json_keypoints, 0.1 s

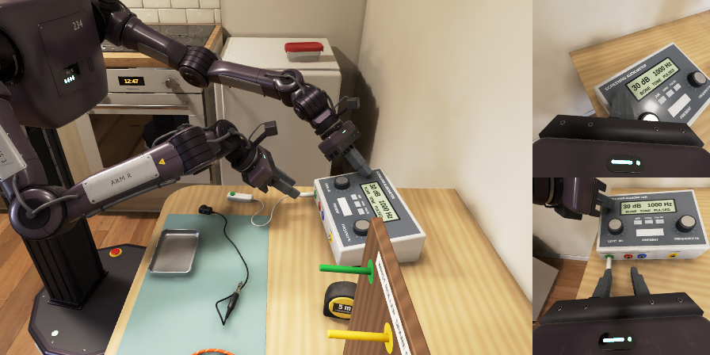R 661 -59 72, 69 28 -66, 38 -93 0, 34. L 826 29 84, 72 -29 -63, -38 -92 0, 0. Camera 754 -767 581, -17 81 -56, 98 21 0
{"right": {"points": [577.8, -93.0, 151.4, 650.6, -34.3, 71.6, 671.0, -83.9, 71.7]}, "left": {"points": [739.9, 64.5, 159.7, 822.0, 19.9, 83.7, 829.6, 38.4, 83.8]}}

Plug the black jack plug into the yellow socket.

{"right": {"points": [569.6, -149.1, 149.6, 637.7, -84.1, 70.6, 662.3, -131.7, 70.7]}, "left": {"points": [740.4, 64.8, 154.0, 821.6, 20.7, 76.7, 829.3, 39.4, 76.7]}}
